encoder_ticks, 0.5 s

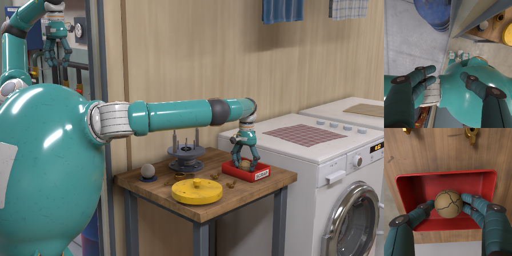R joints 98 60 -80 53 97 -81 -64, 640 -369 38, 1 0 -100, 22 98 1, 48, tips 0 -32 145, 12 32 146, -12 32 147. L joints 158 75 -61 117 -25 111 7, 201 159 450, 0 0 -100, 0 -100 0, 46, tips 0 32 145, 12 -31 147, -12 -31 147. Torso joints 417. Base. Camera -941 -1218 672, 79 55 -26, 57 -82 0
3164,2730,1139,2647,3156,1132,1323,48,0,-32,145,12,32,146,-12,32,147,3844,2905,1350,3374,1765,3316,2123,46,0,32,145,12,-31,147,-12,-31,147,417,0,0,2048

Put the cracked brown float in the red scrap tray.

3189,2747,1150,2664,3156,1098,1331,63,0,-42,145,12,42,147,-12,42,147,3844,2905,1350,3375,1765,3316,2124,46,0,32,146,12,-31,147,-12,-31,147,417,0,0,2048
